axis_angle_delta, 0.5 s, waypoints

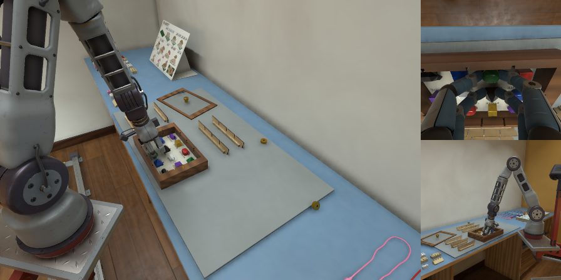R 673 -120 802, 14 -15 -98, 74 68 0, 23, tips 18 -20 147, 18 19 147, -18 14 145, -18 -16 145. Base. Camera 53 -458 1402, 76 15 -63, 19 -98 0

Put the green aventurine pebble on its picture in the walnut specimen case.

position: 0.0 0.0 0.0; gripper: 2.6; thumb: 0.0 -0.2 0.0; index: 0.0 0.1 0.0; middle: 0.0 0.2 0.0; ring: 0.0 -0.2 0.0
base: 0.0 0.0 0.0
